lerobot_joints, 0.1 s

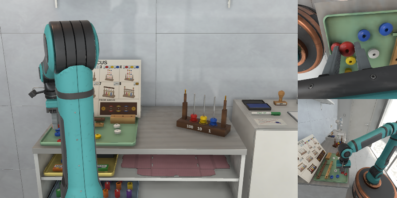R joints -39 -7 121 0 66 104, 446 311 74, 0 0 -100, 91 42 0, 29. Camera -658 -412 599, 91 27 -31, 28 -96 0
{"j1.pos": -38.8, "j2.pos": -7.0, "j3.pos": 120.5, "j4.pos": 0.3, "j5.pos": 66.4, "j6.pos": 103.8, "grip.pos": 26}

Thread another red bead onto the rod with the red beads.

{"j1.pos": -32.1, "j2.pos": -8.5, "j3.pos": 118.3, "j4.pos": -0.2, "j5.pos": 70.2, "j6.pos": 91.9, "grip.pos": 0}
